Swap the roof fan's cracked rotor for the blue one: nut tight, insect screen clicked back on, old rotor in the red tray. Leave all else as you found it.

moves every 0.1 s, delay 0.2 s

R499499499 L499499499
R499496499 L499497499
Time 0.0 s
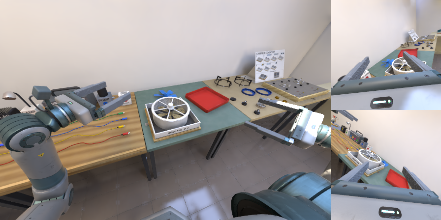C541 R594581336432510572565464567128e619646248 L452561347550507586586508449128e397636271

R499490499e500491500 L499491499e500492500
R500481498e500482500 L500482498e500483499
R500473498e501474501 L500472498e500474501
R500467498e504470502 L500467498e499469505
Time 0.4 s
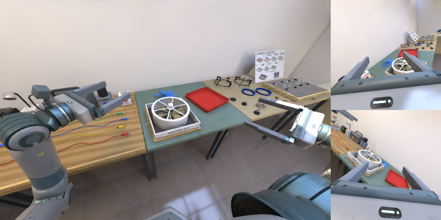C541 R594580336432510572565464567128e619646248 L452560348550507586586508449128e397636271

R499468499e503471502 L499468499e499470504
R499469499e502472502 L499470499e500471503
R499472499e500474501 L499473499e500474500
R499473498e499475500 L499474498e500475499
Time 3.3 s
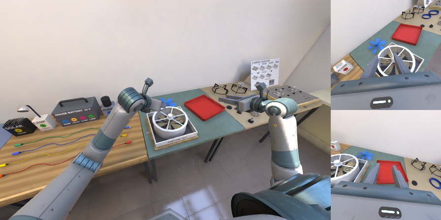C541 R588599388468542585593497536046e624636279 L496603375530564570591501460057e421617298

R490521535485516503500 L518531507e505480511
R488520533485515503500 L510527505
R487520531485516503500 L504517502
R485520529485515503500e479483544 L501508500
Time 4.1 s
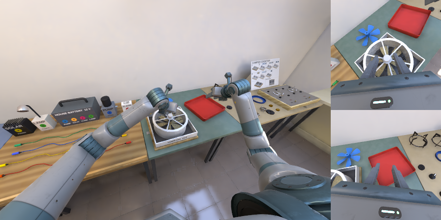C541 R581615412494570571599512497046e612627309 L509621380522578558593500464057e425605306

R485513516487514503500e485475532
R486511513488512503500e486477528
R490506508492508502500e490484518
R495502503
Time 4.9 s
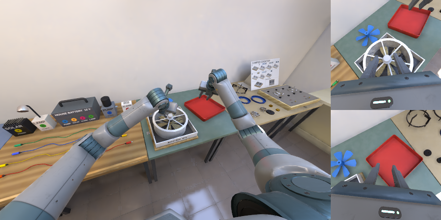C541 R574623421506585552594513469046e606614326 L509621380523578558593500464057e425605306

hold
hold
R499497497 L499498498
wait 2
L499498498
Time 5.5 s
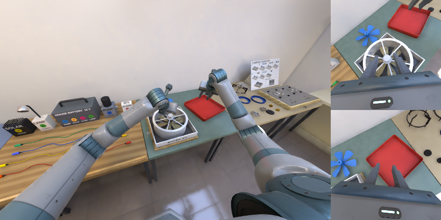C541 R574623421505585552594513469046e606614326 L509621380523578558593500463057e425605306

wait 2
L500505500
L501512502
L501519503
R499498499 L502521504
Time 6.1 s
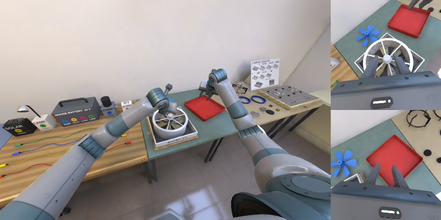C541 R574623421505585552594513469046e606614326 L509621380523578558593500463057e425605306

L502521503
L502519503500500500500
L501512502
hold
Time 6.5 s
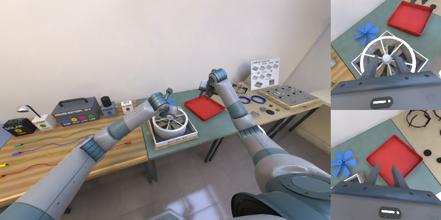C541 R574623421505585552594513469046e606614326 L510628381523578558593500464057e426608305

hold
hold
L499499498500500500460
L499499498500500500460
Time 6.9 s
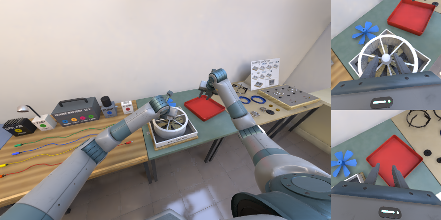C541 R574623421505585552594513469046e606614326 L510631382523578558593500464057e426609304

L499499498500500500460
L499499499500500500490
L499499499500500500490
L499499499500500500490
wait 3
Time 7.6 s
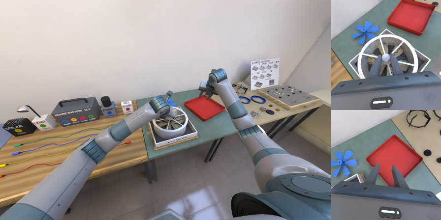C541 R574623421505585552594513469046e606614326 L510631382523578558593500464031e426609304

hold
L499495499
R499498498500501500500 L499491498
R497499496497505502500e499494506 L499488498
R495499494494510503500e498488510 L499484498
R493498491491515505500e495482515 L499480498
R490499489490517506500e491482516 L499482497
R488501488489518506500e489483517 L500481498
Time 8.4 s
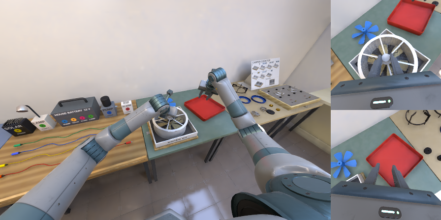C541 R573623420506587550592514464046e605612327 L510629382522579557593500464031e426608304

R485501487489518506500e488483517 L497476498
R475500482489517506500e487484516 L484473493500498500500
R463499475491515506500e488485514 L467474486500495500500
R450499469492513505500e491481514 L450483480500491500500
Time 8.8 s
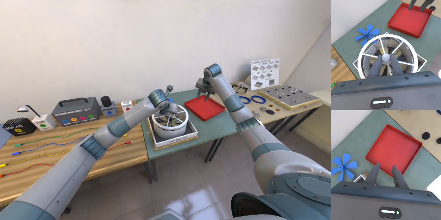C541 R570623417509592537582514444046e603606332 L510623382522578558593500464031e426605306

R443499464493512504500e493477515 L439493476500490500500e451496488
R441500462492512504500e491474516 L435500474500489500500e445497484
R440500462492512505500e486476517 L433502474500489500500e440490482
R439501462492511505500e480479517 L434503473499489500500e442490479
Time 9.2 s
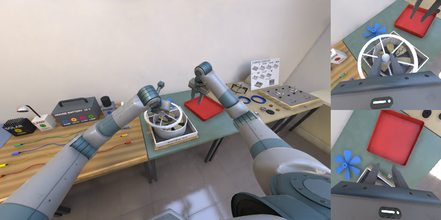C541 R555624408509596526570512430046e600600337 L496616376518578560596500471031e416603305

R439500462492511505500e475483517 L434502474499489500500e445492476
R438500461492511505500e470486516 L434502473499489500500
R438501462492512505500e469485516 L434502473500489500500
R443505464492512505500e473485514 L434502473500489500500e451495467
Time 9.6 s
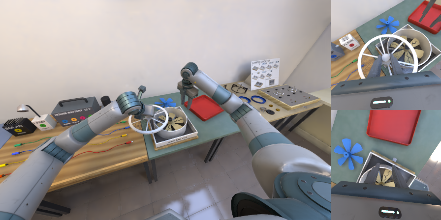C541 R535624396508598516559509420046e595592343 L474617368510578562599500484031e396600298

R450511469492513505500e478486511 L434502473500489501500e449487466
R464517477492512505500e487491506 L435502474499489501500e451486464
R478521485493511505500e494495503 L439502475499489500500e457492462
R490516492495507503500e500499500 L449501479499491500500
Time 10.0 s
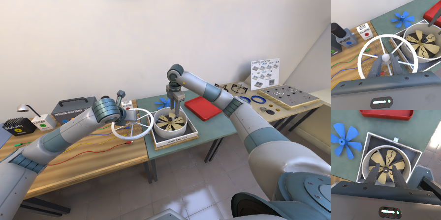C541 R516626384504600507547504412046e586587348 L452618359502578563600500496031e379599287

R497509496 L462501484500493500500
R500502498499501501500 L478500490
hold
hold
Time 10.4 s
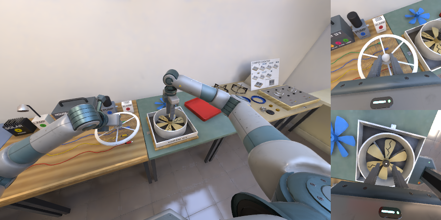C541 R510632381501600500537500407046e585586348 L433619352496578562600500507031e366597275

L500498499
hold
hold
L500499499
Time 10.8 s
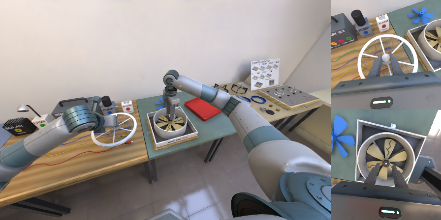C541 R510632381500600500537499407046e585586348 L430619351494578562600500509031e364597273

hold
R501499500 L501500499
hold
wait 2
R501507499e503497500
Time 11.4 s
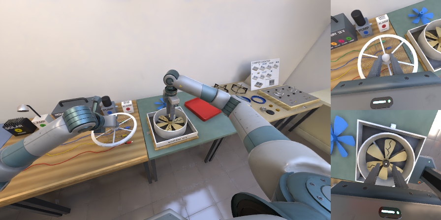C541 R510632381500600500537499407046e585586348 L431619351494578562600500509031e365597273

R502515499e505495500
R503520499e505499499
R503520499e504503498
R502514499e501506498
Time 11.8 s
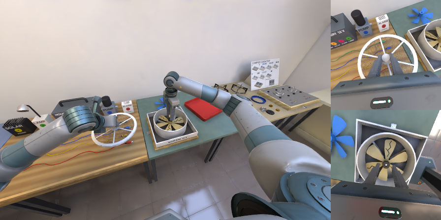C541 R511636381500600500537500407046e586585348 L431619351495578562600500509031e365597273

hold
hold
R500499499
R500499499500500500460
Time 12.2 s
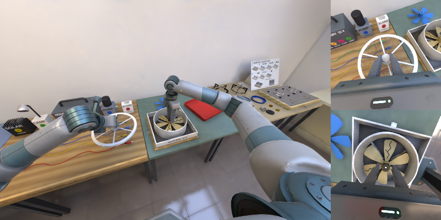C541 R511640381500600500537499407046e588586347 L431619351495578562600500509031e365597273

R500499499500500500460
R500499499500500500460
R500499499501500500490
R500499499501500500490
R500499499500500500490
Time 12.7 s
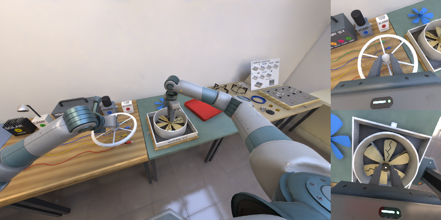C541 R511640381500600499537499407029e588586347 L431619351495578562600500509031e365597273

hold
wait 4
R500499498500478500500
R500499498501456500500
R499499498501440500500
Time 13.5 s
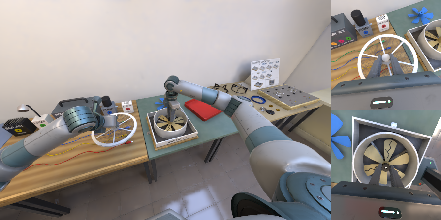C541 R511640381500600500537499407029e588586347 L431619351495578562600500509031e365597273

R500499498500435500500
R500499498500434500500
R500499498500433500500
R500499497500433500500
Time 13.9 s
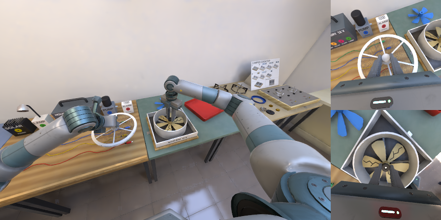C541 R511640381500600500582500443029e588584348 L431619351494578562600500509031e365597273

R500499497500433500500
R501499497500433500500
R501499497500433500500
R501499497500433500500
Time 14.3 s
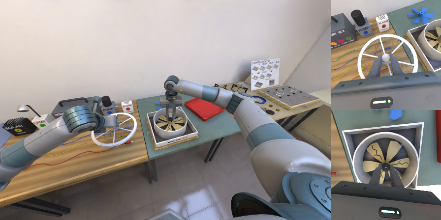C541 R511640381500600500598500518029e589582348 L431619351495578562600500509031e365597273

R501499498500434500500
R502499498500434500500
R502499498500434500500
R502499498501433499500
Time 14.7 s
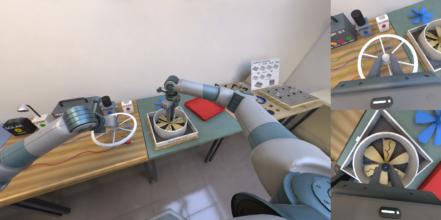C541 R511640381500600500557500582029e589579349 L431619351495578562600500509031e365597273

R502499498501433499500
R502499499501433499500
R502499499501433499500
R502499499501434500500
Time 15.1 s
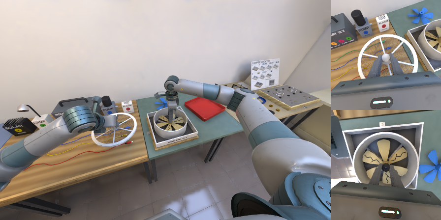C541 R511640381499600500482500598029e590577349 L431619351495578562600500509031e365597273

R502499499501434500500
R502499500501434500500
R502499500501433500500
R501499500501433500500
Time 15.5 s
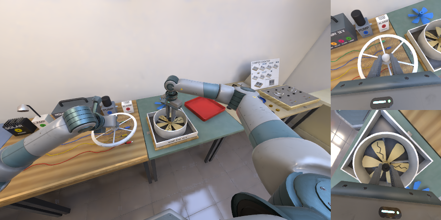C541 R511640381500600499418500557029e590575349 L431619351495578562600500509031e365597273

R501499500501433500500
R501499500501434500500e500492501
R500499500501436501500
R500499500501448501500
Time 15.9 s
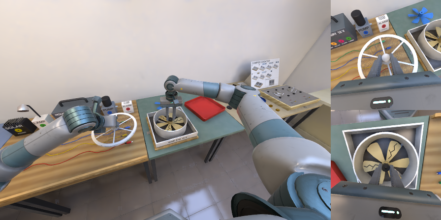C541 R511640381500600499402500482029e590574350 L431619351495578562600500509031e365597273

R500499500501462500510
R500499500500479500500
R500499499500490500500
hold
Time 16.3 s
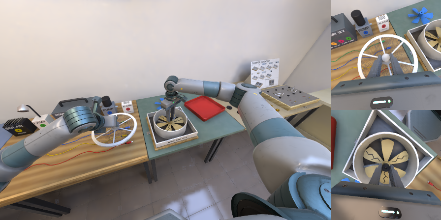C541 R511640381500600500432500426037e590572350 L431620351495578562600500509031e365597273

R500499498500503501500
R500499499500522501500
R500499499500544500500
R500499499500560500500
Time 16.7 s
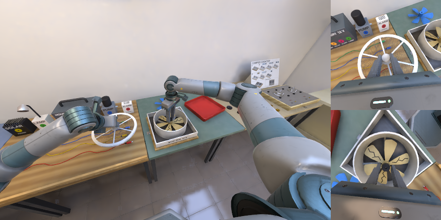C541 R511640381500600500439500421039e590572350 L431620351495578562600500509031e365597273

R500499499500566500500
R500499499500567500500
R501499499500567500500
R500499499500567500500
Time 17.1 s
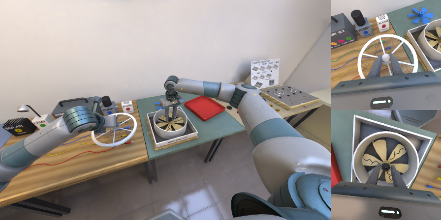C541 R511640381500600500405500469039e590573349 L431620351495578562600500509031e365597273

R500499499500567500500
R500499499500567500500
R500499499500568500500
R500499498500568500500e498504500
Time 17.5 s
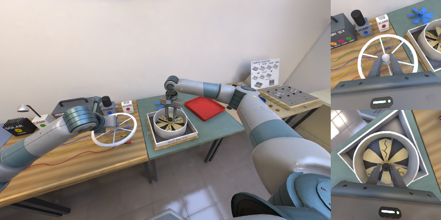C541 R511640381500600500411500546039e590575349 L431620351495578562600500509031e365597273

R500499499500568501500
R500498499500567501500
R500499499500567500500
R500499499500567500500
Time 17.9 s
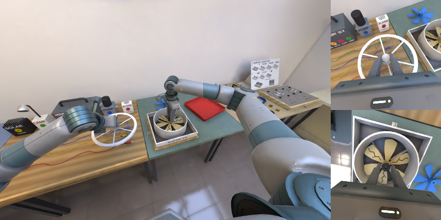C541 R511640381500600500471500596039e590576349 L431619351495578562600500509031e365597273

R500499499500567500500
R500499499500568500500
R500499499500568500500
R500499499500568500500
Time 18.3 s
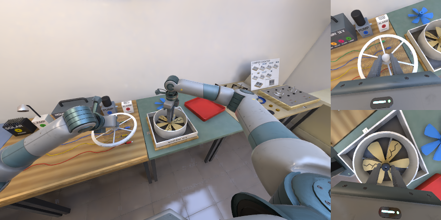C541 R511640381500600500548500588039e589579349 L431619351495578562600500509031e365597273

R501499499500567500500
R500499499500567500500
R500499499500567500500e497505500
R500499498500567500500
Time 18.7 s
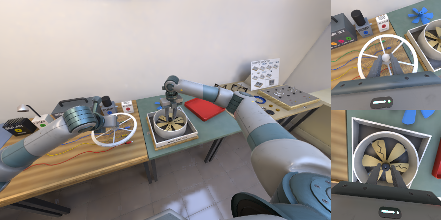C541 R511640381500600500596500526039e589582348 L431619351495578562600500509031e365597273

R501499499500568500500
R501499499500568500500
R500499499500568500500
R500499499500567500500
